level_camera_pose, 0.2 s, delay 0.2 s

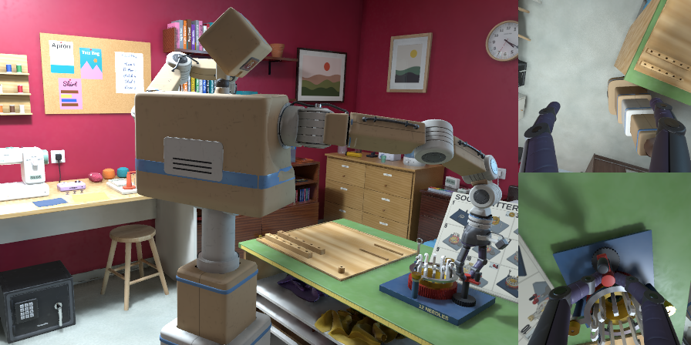R 604 496 1127, -6 100 3, -93 -4 -37, 12, tips 0 -10 145, 0 19 147. L -134 217 1732, 0 100 0, 87 0 -49, 126, tips 0 75 146, 0 -74 147. Base. Camera 1380, 0 19 98, 100 -2 0
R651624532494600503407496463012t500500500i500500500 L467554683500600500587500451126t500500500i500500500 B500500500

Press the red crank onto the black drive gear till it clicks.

R651624532494600503407496463016t500496500i500503500 L466554683500600500587500451126
